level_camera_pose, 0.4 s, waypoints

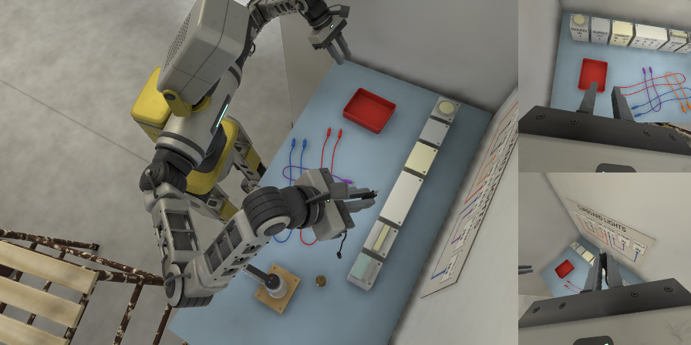R 91 686 238, 77 58 26, 33 -1 -94, 11. L 117 989 801, 47 79 -39, -64 0 -77, 27. Base. Camera 1274, -13 91 40, 99 14 0
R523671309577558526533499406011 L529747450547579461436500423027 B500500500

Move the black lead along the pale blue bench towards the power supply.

R541675343578557527533500405000
